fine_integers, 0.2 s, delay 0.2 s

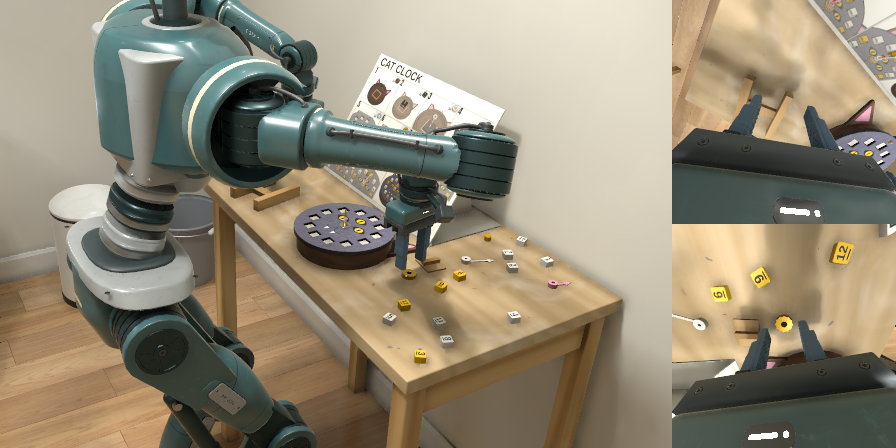R 380 -195 820, 0 0 -100, -99 -14 0, 40. L 367 214 879, -1 0 -100, 42 -91 0, 60. Base. Camera -382 -1105 1519, 48 74 -47, 85 -53 4
38037,-19502,81980,-23635,20622,3,3991,36672,21430,87860,-30677,-6765,125,5989,0,0,0

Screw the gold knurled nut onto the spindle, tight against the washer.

38020,-19497,79504,-23725,20519,3,3990,36687,21428,87846,-30676,-6765,130,5989,-2,2,0
